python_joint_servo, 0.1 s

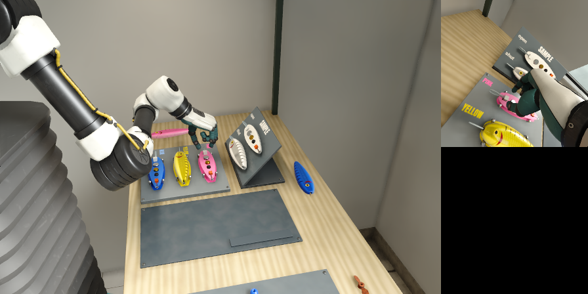R joints -11 30 105 -7 -87 83, 335 -475 57, 0 0 -100, 26 -97 0, 13, tips 15 27 124, 16 66 125, 6 44 74, -10 40 66, -21 39 59. Torso joints 430. Base. Camera -608 -618 646, 84 9 -53, 8 -100 -4
arm.servo_j([-0.188, 0.530, 1.828, -0.128, -1.518, 1.443])
arm.gripper.move(0.013)
arm.move_thumb(0.015, 0.027, 0.124)
arm.move_index(0.016, 0.066, 0.125)
arm.move_middle(0.006, 0.044, 0.074)
arm.move_ring(-0.010, 0.040, 0.066)
arm.move_little(-0.021, 0.039, 0.059)
torso.move(0.430)
base.move(0.000, 0.000, 0.000)

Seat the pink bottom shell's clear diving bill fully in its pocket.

arm.servo_j([-0.182, 0.521, 1.815, -0.135, -1.508, 1.440])
arm.move_thumb(0.015, 0.028, 0.124)
arm.move_index(0.015, 0.066, 0.125)
arm.move_middle(0.006, 0.044, 0.075)
arm.move_little(-0.021, 0.039, 0.060)
